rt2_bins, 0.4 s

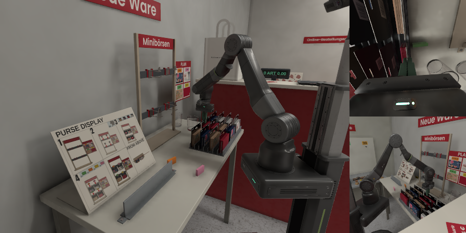R 312 -470 108, 0 0 -100, 87 -50 0, 1. Base. Camera 534 813 524, -2 -96 -29, -100 2 1

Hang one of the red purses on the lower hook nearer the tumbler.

0 128 128 143 128 128 128 255 128 128 128
